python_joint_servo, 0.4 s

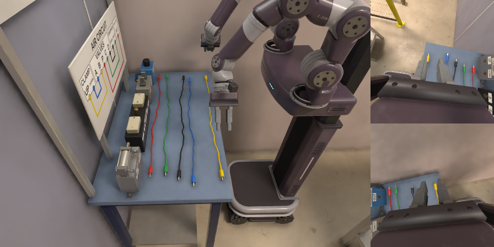R joints -1 -4 64 90 121 -50 139, 371 -331 213, -1 -65 -76, -100 3 -2, 27. L joints -12 -5 66 87 129 -55 141, 369 270 214, 0 65 -76, 100 1 1, 27. Torso joints 814. Base. Camera 498 835 787, 1 -72 -70, -100 1 -2
right.servo_j([-0.012, -0.075, 1.113, 1.563, 2.120, -0.875, 2.433])
right.gripper.move(0.027)
left.servo_j([-0.204, -0.094, 1.148, 1.520, 2.256, -0.965, 2.462])
left.gripper.move(0.027)
torso.move(0.814)
base.move(0.000, 0.000, 0.000)

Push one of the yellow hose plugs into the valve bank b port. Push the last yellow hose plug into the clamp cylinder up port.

right.servo_j([-0.012, -0.082, 1.104, 1.568, 2.128, -0.881, 2.421])
left.servo_j([-0.204, -0.102, 1.143, 1.523, 2.260, -0.971, 2.453])
torso.move(0.769)
